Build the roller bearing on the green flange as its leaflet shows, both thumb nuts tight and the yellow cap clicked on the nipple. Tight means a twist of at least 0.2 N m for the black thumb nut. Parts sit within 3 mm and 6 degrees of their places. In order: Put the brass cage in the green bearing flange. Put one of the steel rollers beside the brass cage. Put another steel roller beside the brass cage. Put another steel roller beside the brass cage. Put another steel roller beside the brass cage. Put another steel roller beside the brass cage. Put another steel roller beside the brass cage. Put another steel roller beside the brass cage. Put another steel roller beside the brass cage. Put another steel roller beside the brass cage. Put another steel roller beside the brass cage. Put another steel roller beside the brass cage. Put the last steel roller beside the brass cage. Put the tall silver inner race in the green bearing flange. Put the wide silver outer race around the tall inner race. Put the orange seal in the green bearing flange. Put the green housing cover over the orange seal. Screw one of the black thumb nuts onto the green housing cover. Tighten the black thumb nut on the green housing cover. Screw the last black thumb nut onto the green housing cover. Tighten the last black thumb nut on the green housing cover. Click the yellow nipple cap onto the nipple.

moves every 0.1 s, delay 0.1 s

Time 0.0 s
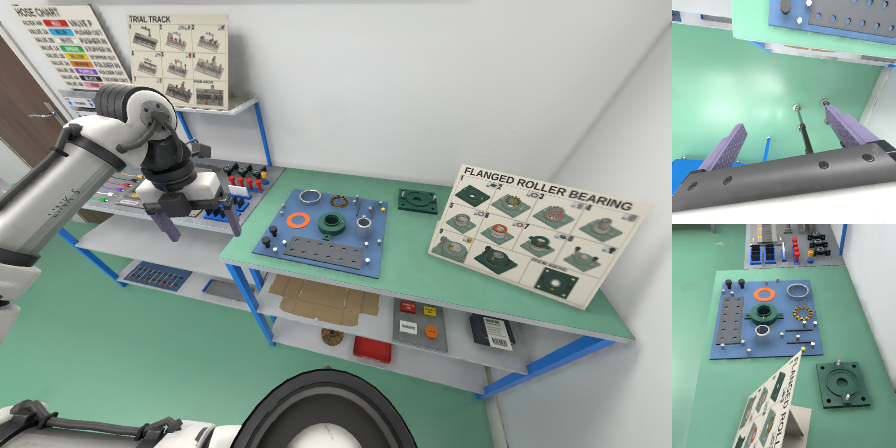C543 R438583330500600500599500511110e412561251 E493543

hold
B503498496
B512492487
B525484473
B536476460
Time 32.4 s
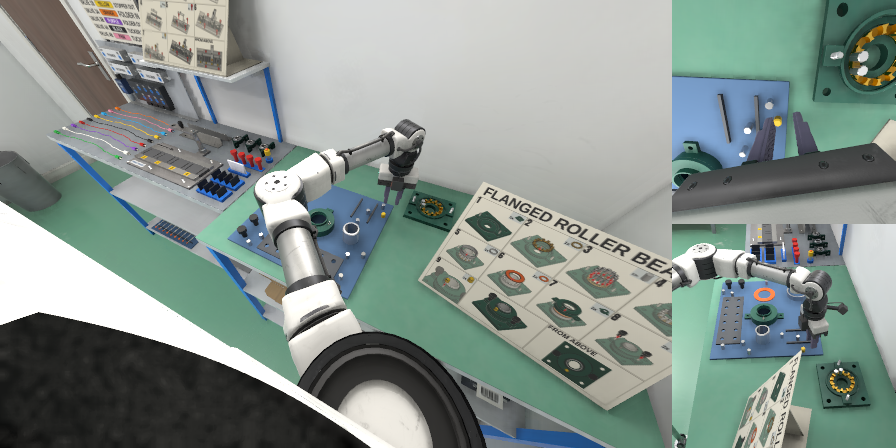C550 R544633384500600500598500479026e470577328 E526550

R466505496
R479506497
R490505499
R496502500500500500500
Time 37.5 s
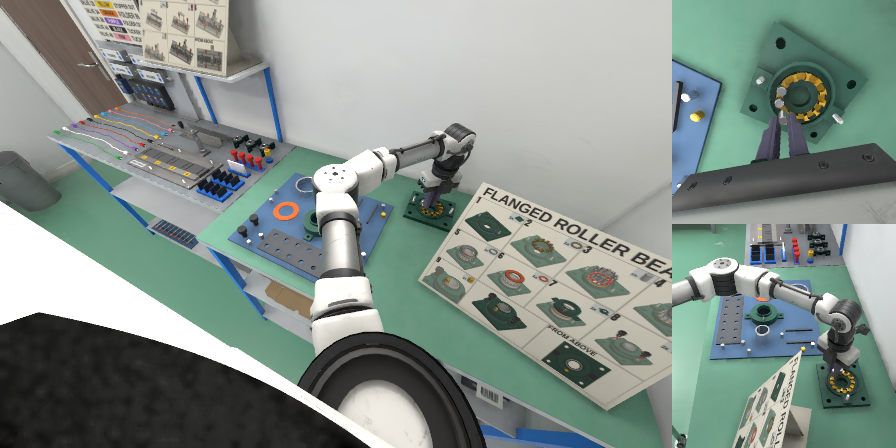C550 R581635383500600500597500522012e503579337 E526550

R500505500
R500505500
R500506500
R500507500
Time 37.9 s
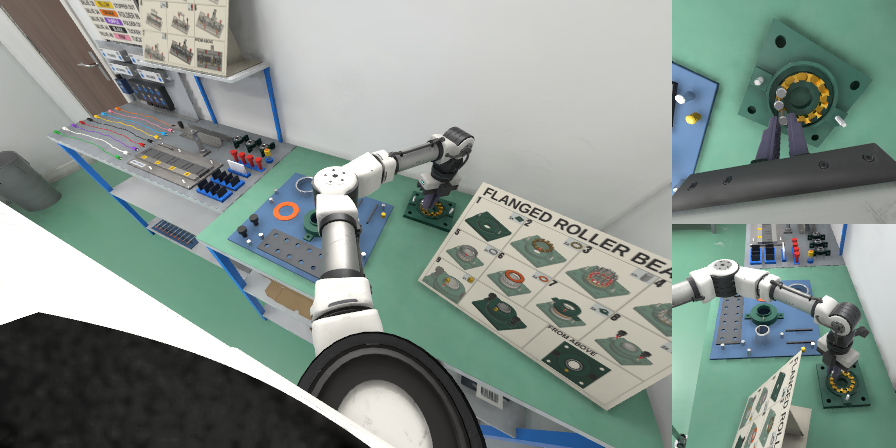C550 R581637383500600500597500522012e503580337 E526550

R500506500
R500506500
R500505500
R500504500
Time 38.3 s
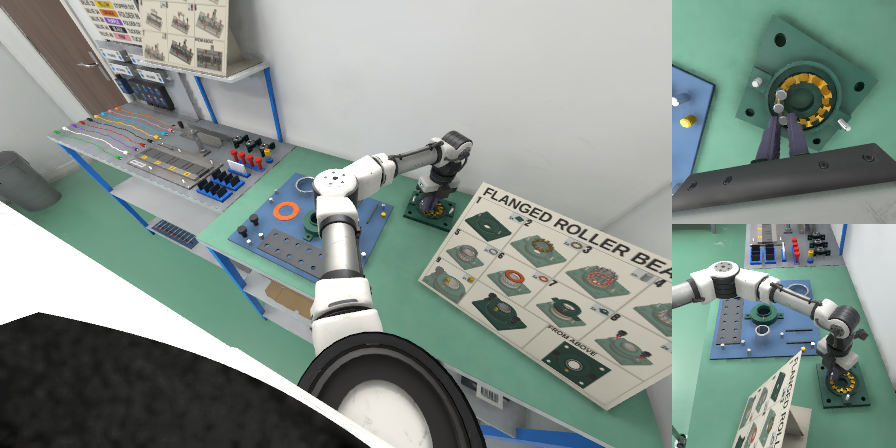C550 R581640383500600500597500522012e503581337 E526550

R500503500
hold
hold
R500501500
hold
hold
hold
R500500500
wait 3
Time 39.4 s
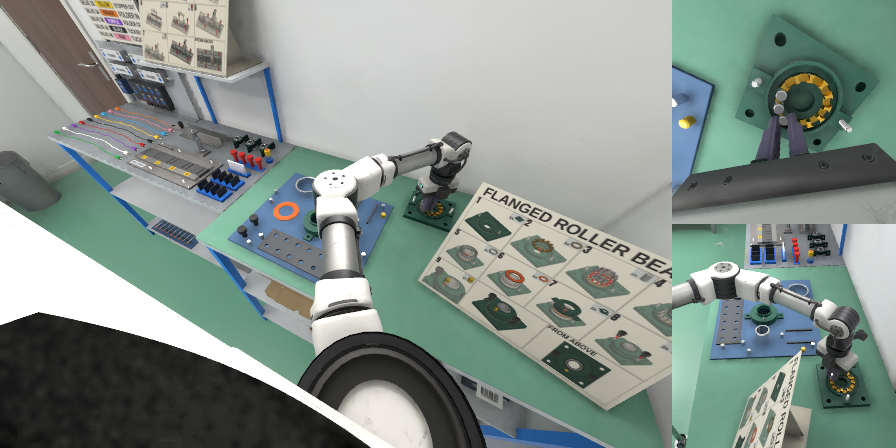C550 R581640383500600500597500522012e503581337 E526550

R500500500500500500514
R500500500500500500505
hold
hold
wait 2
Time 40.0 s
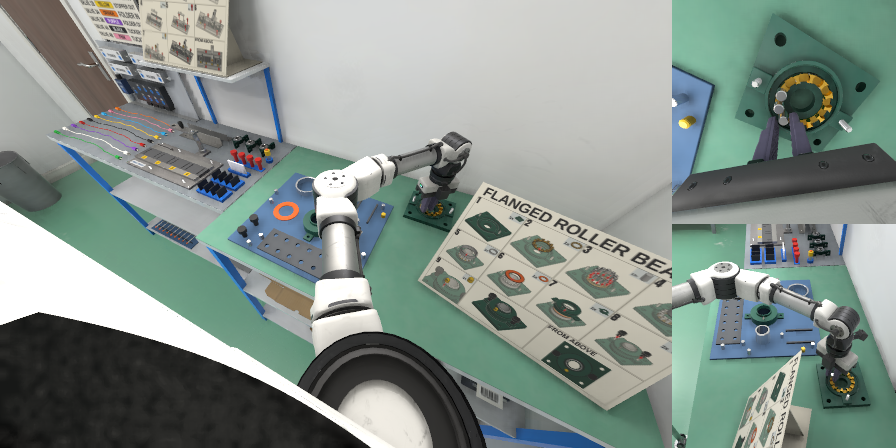C550 R581640383500600500597500522017e503581337 E526550

hold
R500496500
R500491500
R494485499
R486482497
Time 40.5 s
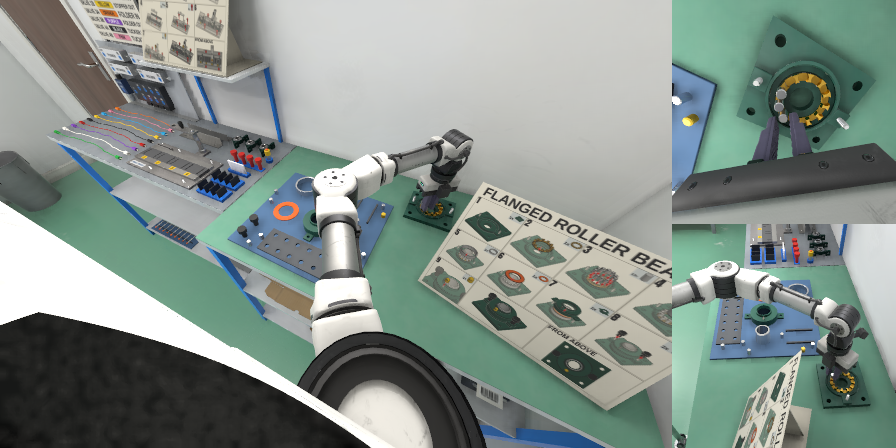C550 R580636383500600500597500522017e502580337 E526550

R472485495
R459491493500499500509e459495493
R450497491e451496489
R448500490
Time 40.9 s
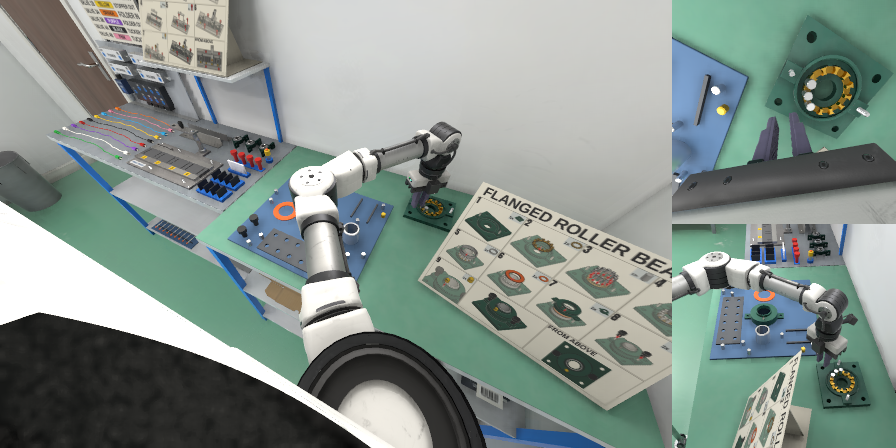C550 R563632379500600501597500523017e487577334 E526550

R448501490
R448501490
R448501491e458501480
R448501491e460499478
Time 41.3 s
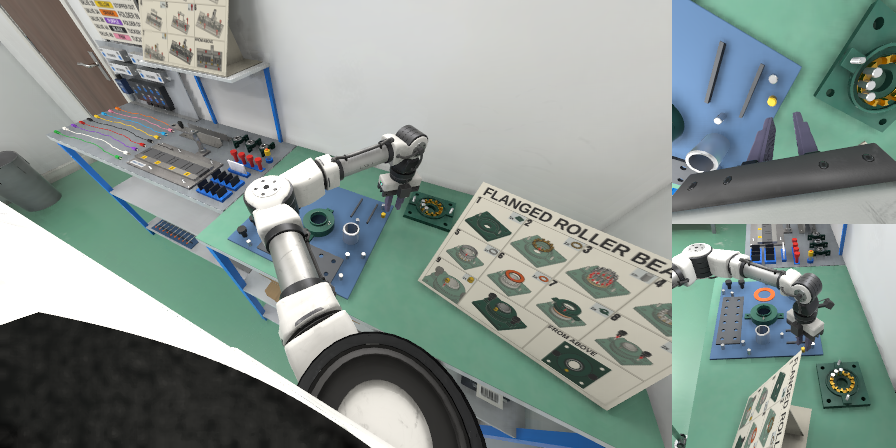C550 R541632376500600500597500523026e468579327 E526550

R450502490e460500475
R452503490e463502474
R462505493
R476505496
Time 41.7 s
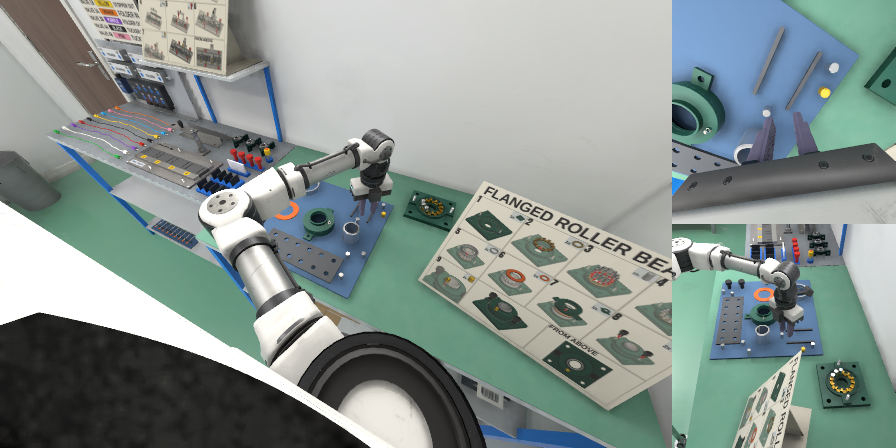C550 R524633373500600500597500523026e453579317 E526550

R489505498
R496503499
hold
R500500500
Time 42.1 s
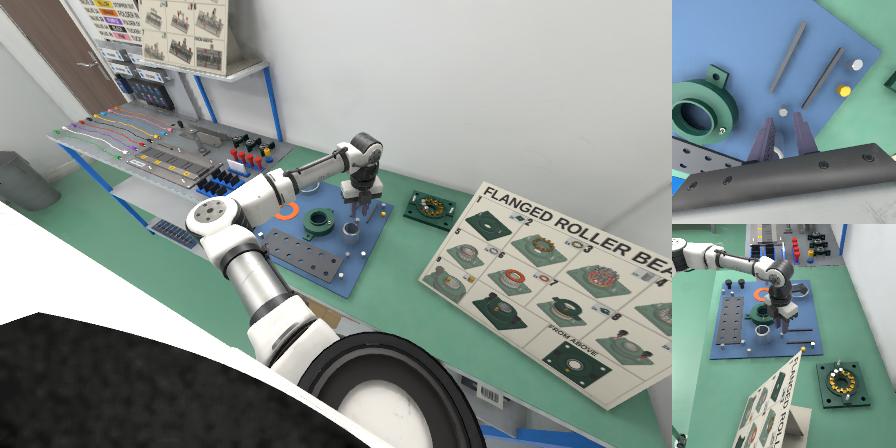C550 R522634372500600500597500523026e451580315 E526550

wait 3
R500507500
R500514500
R500518500
R499516500
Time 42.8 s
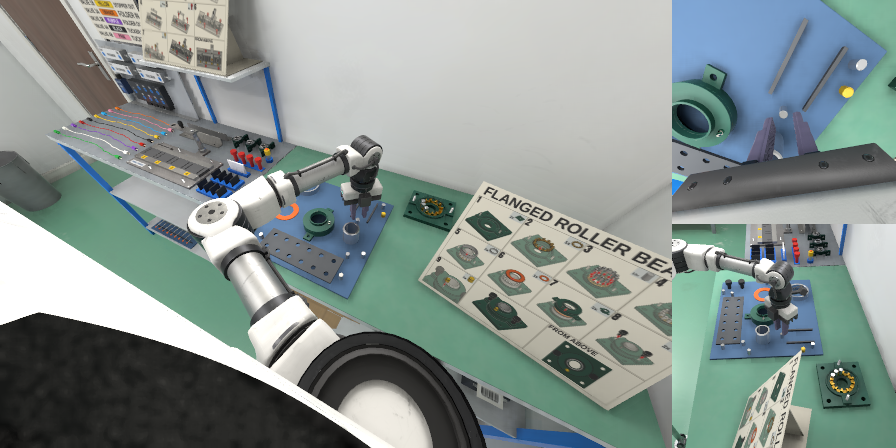C550 R522639372500600500597500523026e451582315 E526550

R499510500
hold
hold
hold
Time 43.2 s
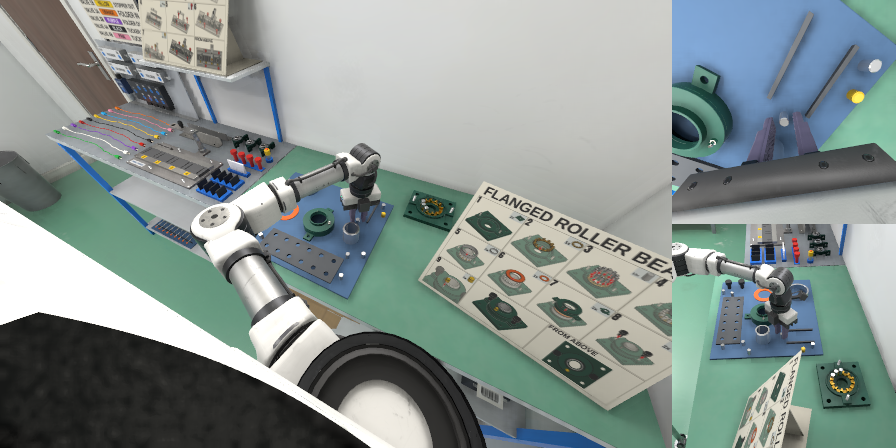C550 R521641372500600500597500523026e451584315 E526550

R501500500500501500482
hold
R500500500500500500500
hold
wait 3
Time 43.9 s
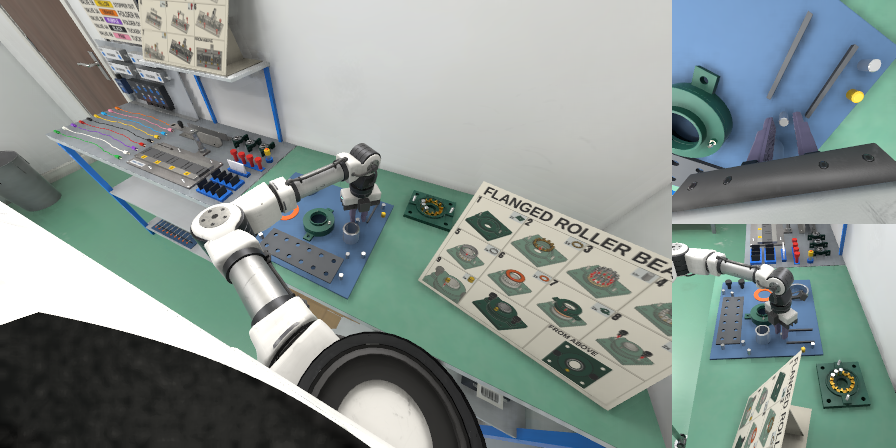C550 R521641372500600500597500523018e451584315 E526550

hold
hold
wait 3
R501493500
R503486500500499500500e503490503
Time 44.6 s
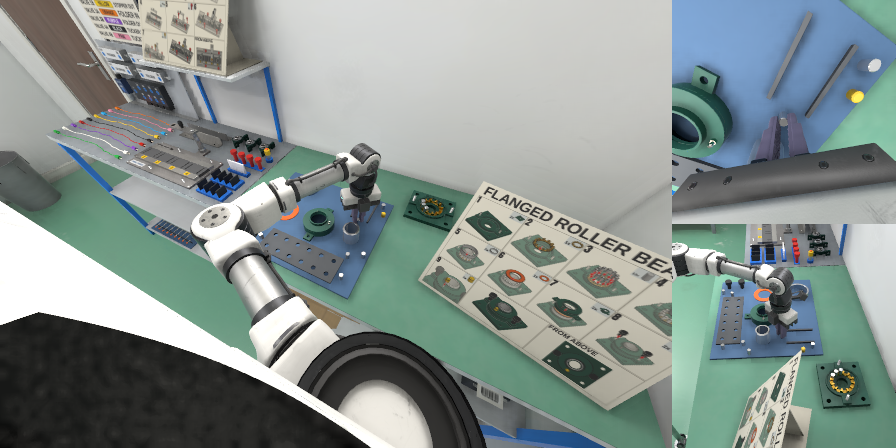C550 R522641372500600500597500523012e451584315 E526550

R515482502500495500500e510488509
R529483504500491500500e519489516
R542488506500487500500e530494523
R549491508500484500500e536494525
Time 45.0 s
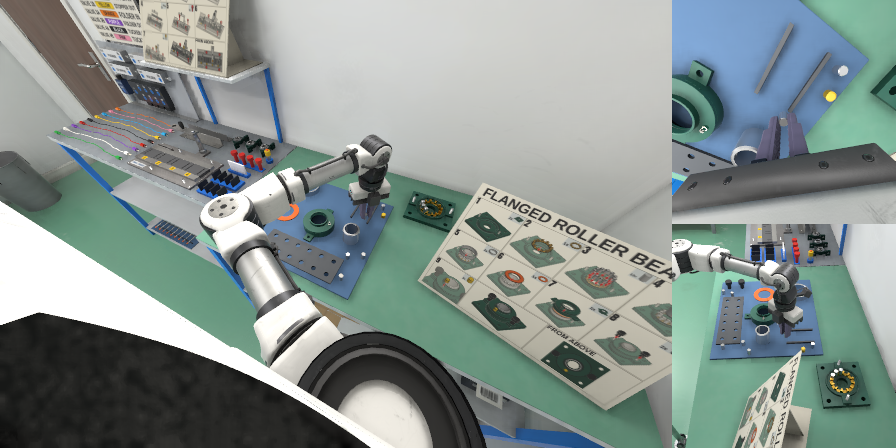C550 R532635374500600500594500534012e458580321 E526550

R553494507500483500500
R554495507500483500500
R554496508501483500500
R554496508501483499500e546495519
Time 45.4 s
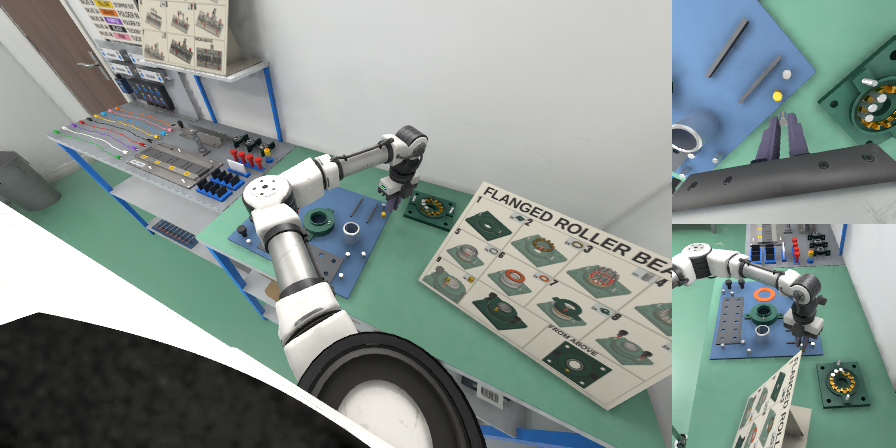C550 R557632377499600500581501558012e476578331 E526550

R553496507501483499500
R552496507500484500500
R550499507500485500500
R546501507500486500500
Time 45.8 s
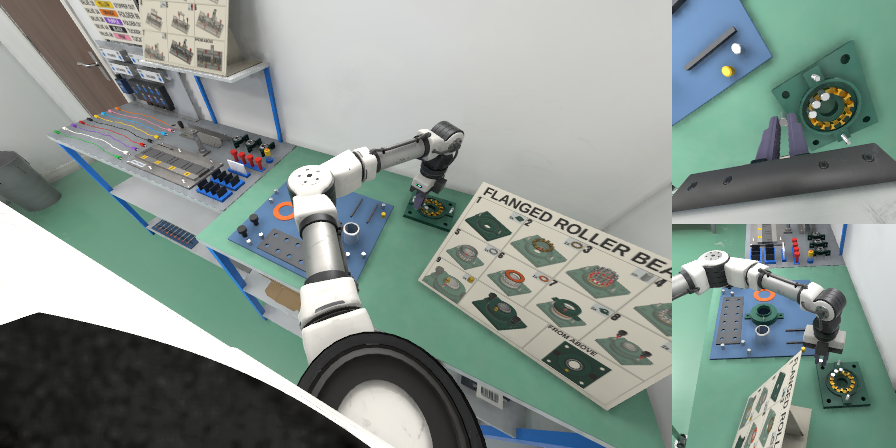C550 R578631380499600499566501575012e496577336 E526550

R531506504501490499500
R516509502501495499500e515501502
R504507501
R501502501500499500500
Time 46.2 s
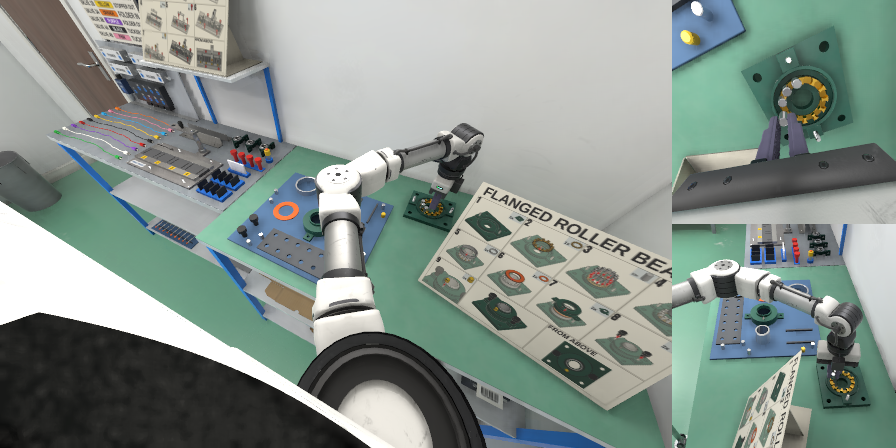C550 R584633381500600500560500580012e505578337 E526550

hold
R500500500500500500500
hold
hold
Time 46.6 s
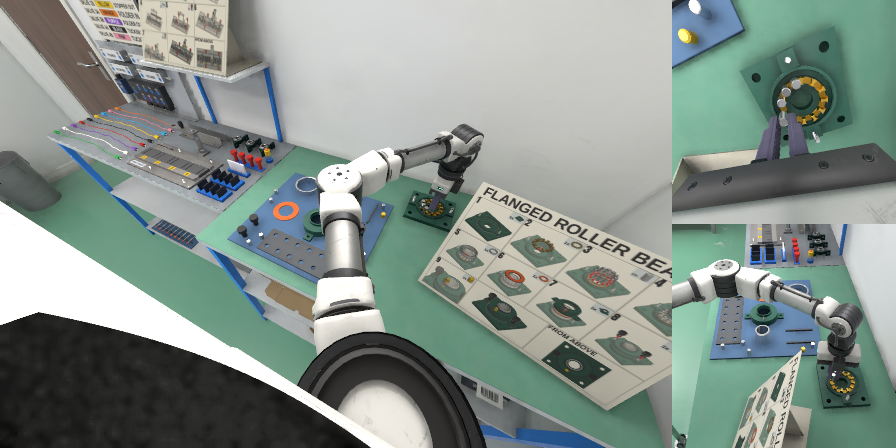C550 R584634381500600500560500580012e505578337 E526550

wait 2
R500502500
R500504500
R500506500
R500506500
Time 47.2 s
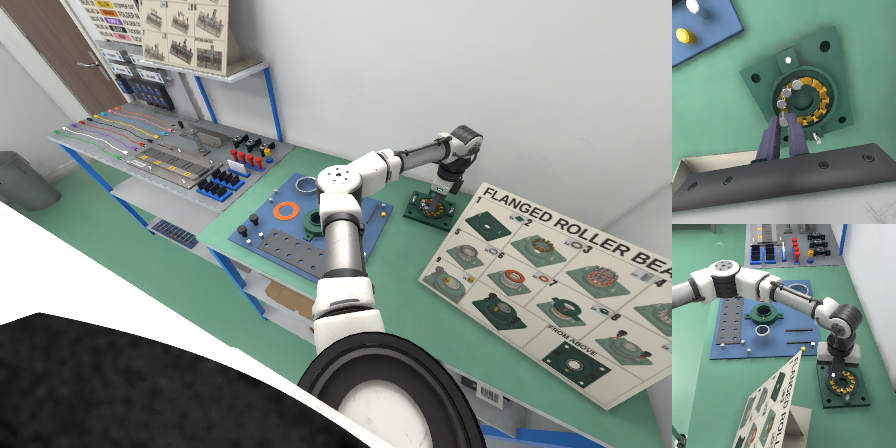C550 R584635381500600500560500580012e505579337 E526550

R500506500
R500506500
R500506500
R500506500
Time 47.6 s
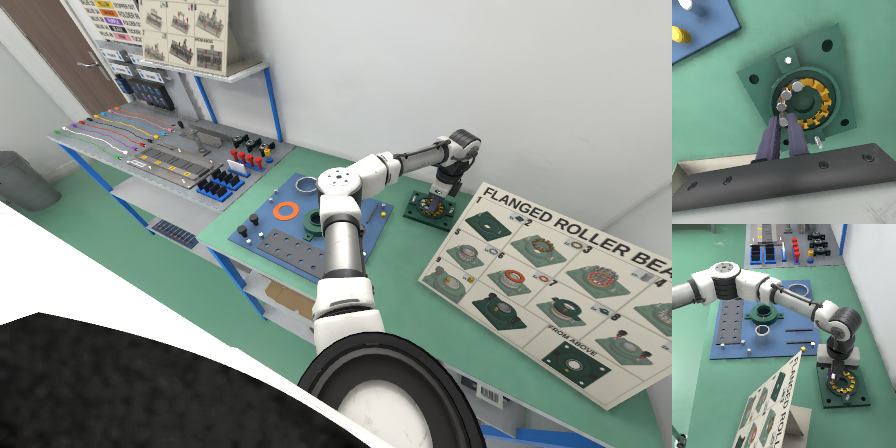C550 R584638381500600500560500580012e505580337 E526550

R500506500
R500506500
R500505500
R500504500
